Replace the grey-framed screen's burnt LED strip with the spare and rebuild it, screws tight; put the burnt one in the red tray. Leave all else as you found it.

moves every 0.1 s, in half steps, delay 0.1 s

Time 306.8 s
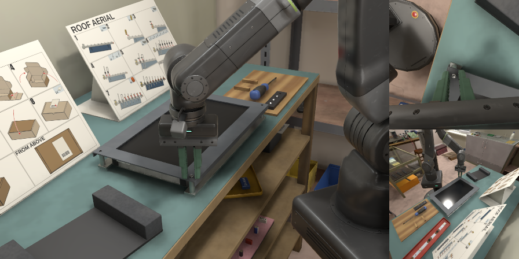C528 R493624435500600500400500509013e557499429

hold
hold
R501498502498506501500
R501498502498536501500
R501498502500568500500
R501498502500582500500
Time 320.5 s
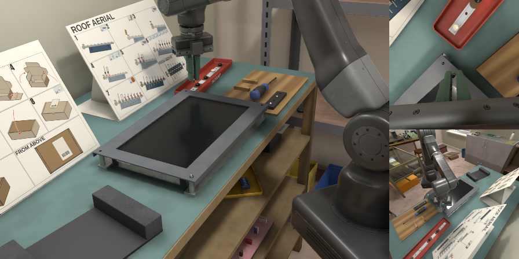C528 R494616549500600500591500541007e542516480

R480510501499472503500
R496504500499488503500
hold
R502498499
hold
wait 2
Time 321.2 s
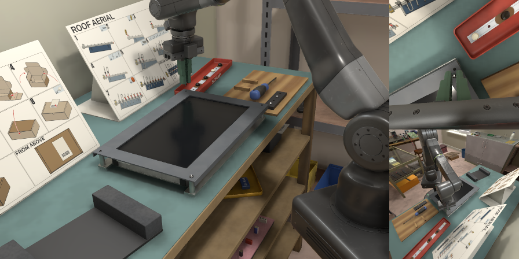C528 R489618550500600499582500557007e538519482

hold
R504498500
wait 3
R502510499
R501520497
R501522497
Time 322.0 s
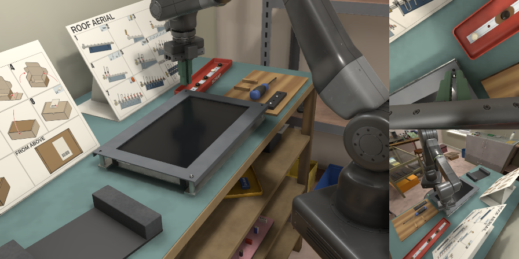C528 R490619550500600499582500557007e538519482

R502516499
hold
R504502500
hold
hold
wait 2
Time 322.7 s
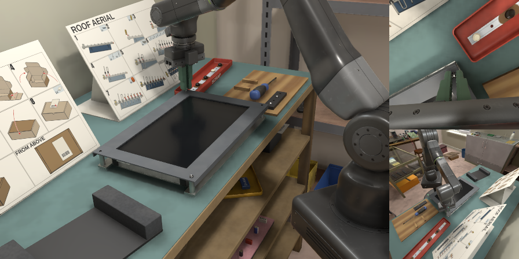C528 R490622550500600499582501557007e537520483

R502502499
R502504499
hold
hold
R502498499502548499500
R502498499502596499500
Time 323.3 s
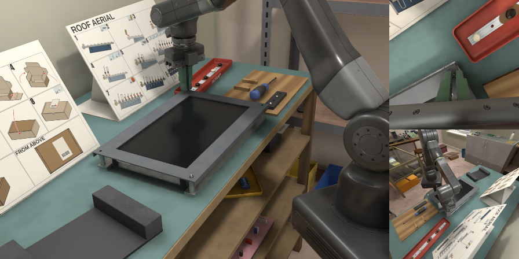C528 R490623550500600499582501557007e537521483

R502498499500614500500
R502498499500616500500
R502498499500616500500
R502498499500616500500
R502498499500616500500
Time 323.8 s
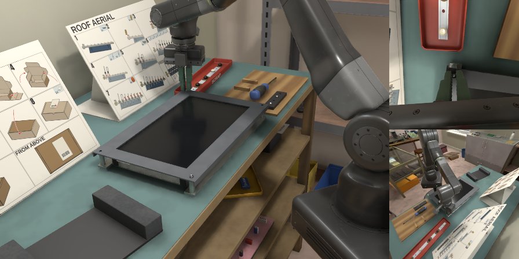C528 R490623550500600500592500462007e536521483

R502498499500616500500
R502498499500616500500
R502498499500616500500
R502498499500616500500
R502498499500616500500
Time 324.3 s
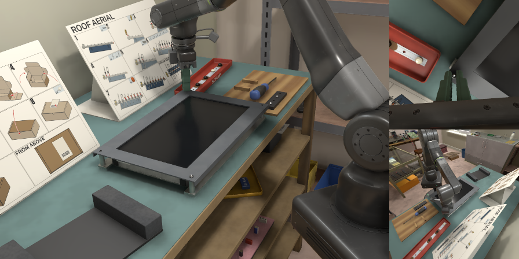C528 R490623550500600500520500402007e536521483

R502498499500618500500
R502498499500618500500
R502498499500616500500
R502498499500616500500
R502498499500616500500
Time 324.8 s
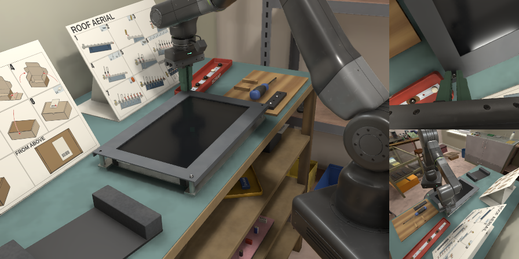C528 R490623550500600500422500438007e536521483

R502498499500616500500
R502498499500616500500
R502498499500616500500
R502498499500616500500
R502498499500616500500
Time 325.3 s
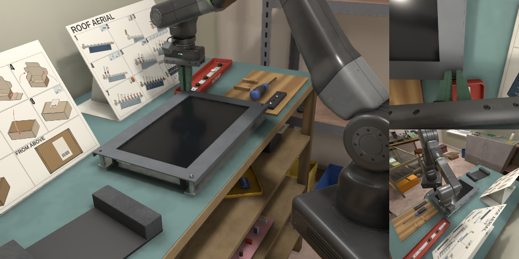C528 R490623550500600500414500550007e536521483

R502498499500616500500
R502498499500616500500
R502498499500616500500
R502498499500612500500
R502498499500592500500
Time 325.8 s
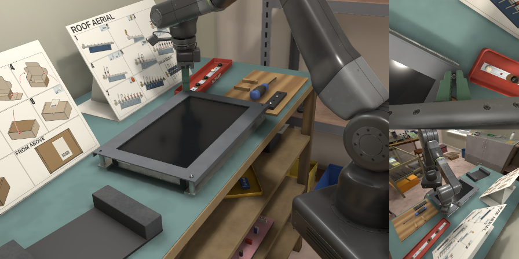C528 R490623550500600500494500600007e536521483

R502498499500568500508
R502498499500536500500
hold
hold
R504498498500492500500
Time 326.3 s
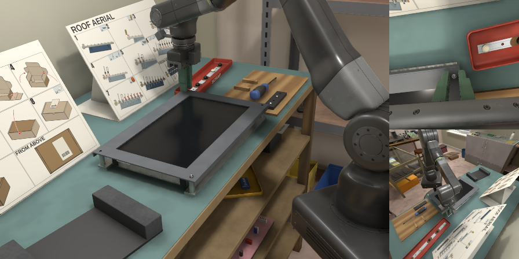C528 R490623550500600500554500584015e536521483

R504498498500452500500
R502498499500410500500
R502498499501390502500
R502498499501384502500
R502498499500384500500
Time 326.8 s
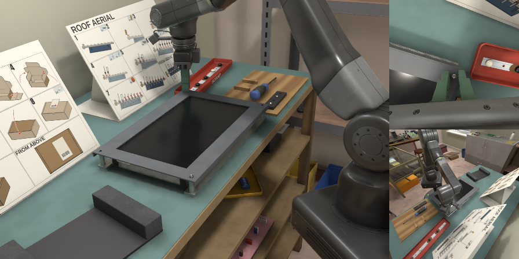C528 R490623550500600500512500599015e536521483

R502500499500386500500
R502500499500386500500
R504498498500384500500
R502498499500384500500
R502498499500384500500
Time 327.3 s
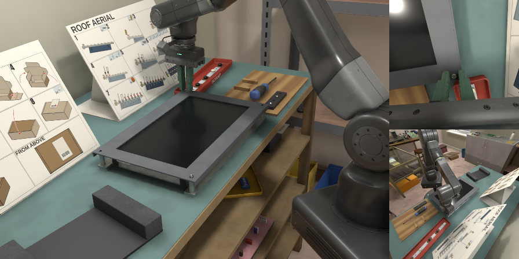C528 R490623550500600500418500557015e536521483

R502498499500384500500
R502498499500386500500
R502498499501386502500
R502498499501384502500
R504498498500384500500
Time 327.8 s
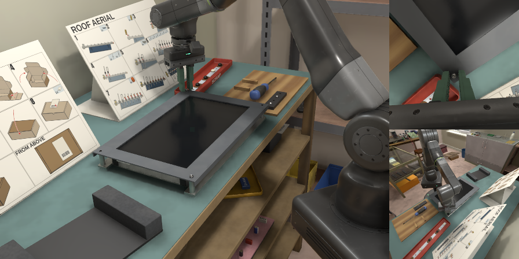C528 R490623550500600500411500454015e536521483

R502498499502386499500
R502498499502386499500
R502498499500384500500
R502498499500384500500
R502498499500386500500
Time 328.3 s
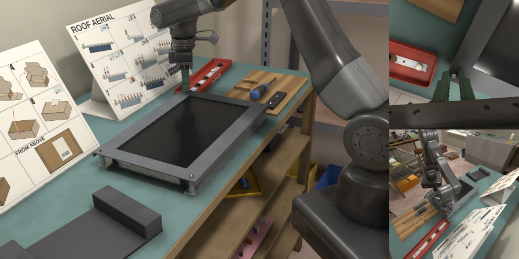C528 R490623550500600500510500401015e536521483

R502498499500386500500
R502498499500384500500
R504498498500384500500
R504498498501384502500
R502498499501384502500
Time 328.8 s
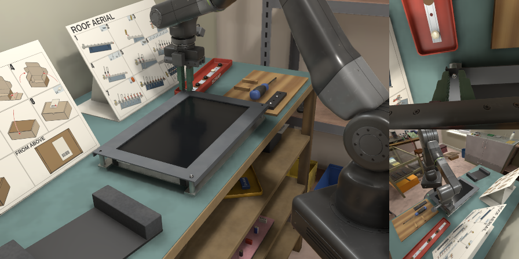C528 R490623550500600500588500452015e536521483

R502498499500390500500
R502498499500410500500
R502498499500434500485
R502498499500464500500
hold
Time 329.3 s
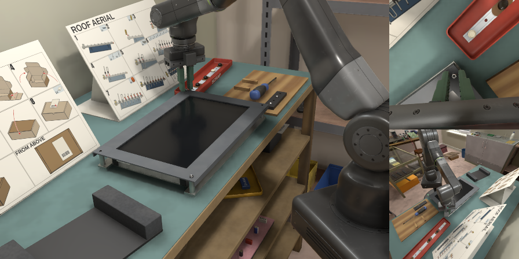C528 R490623550500600500590500544015e536521483

hold
hold
hold
R502500499501548502500
R502500499501596502500
R502500499500614500500
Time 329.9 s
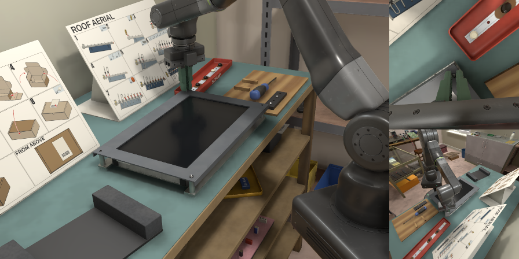C528 R490623550500600500587500550007e536521483

R502500499500614500500
R502500499500614500500
R502500499500616500500
R502500499500616500500
R502500499500616500500
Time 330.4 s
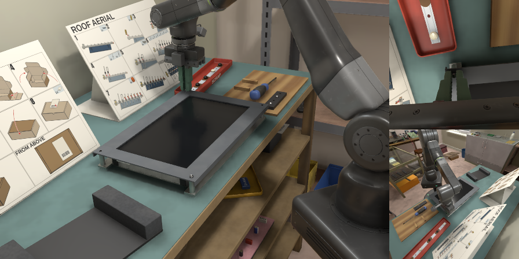C528 R490623550500600500579500439007e536521483

R502500499500614500500
R502500499500614500500
R502500499500616500500
R502500499500616500500
R502500499500614500500
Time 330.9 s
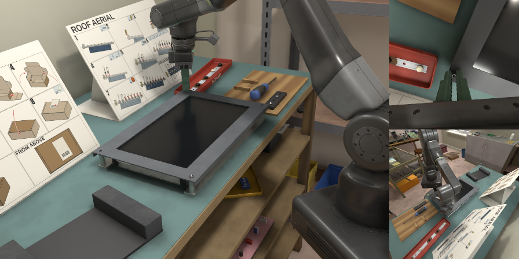C528 R490623550500600500494500400007e536521483

R502500499501614502500
R502500499501616502500
R502500499500616500500
R502500499500616500500
R502500499501616502500
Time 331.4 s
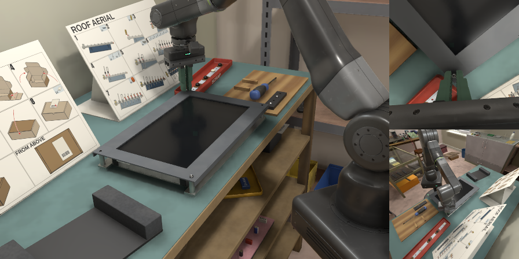C528 R490623550500600500405500468007e536521483

R502500499501616502500
R502500499498614501500
R502500499498614501500
R502500499501616502500
R502500499500616500500
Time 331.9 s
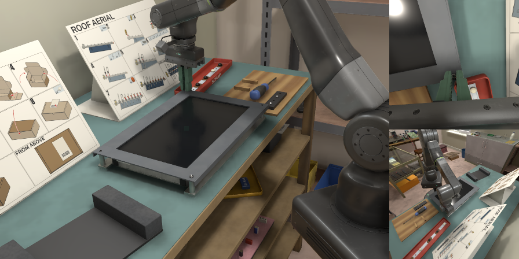C528 R490623550500600500427500569007e536521483

R502500499500614500500
R502500499500614500500
R502500499500612500500
R502500499500592500500
R502500499500566500510
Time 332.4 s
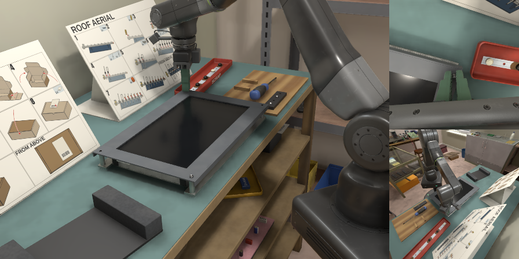C528 R490623550500600500526500597007e536521483

R502500499500536500508
hold
hold
hold
hold
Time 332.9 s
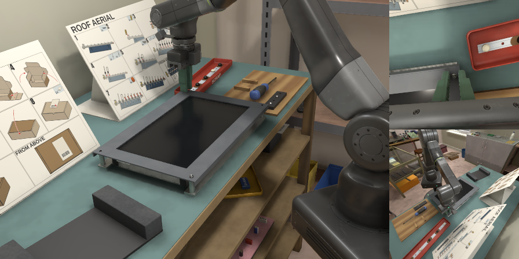C528 R490624550500600499555500584015e536521483

R502496499501492502500
R502496499501452502500
R502498499502408499500
R502498499502388499500
R501498497500386500500
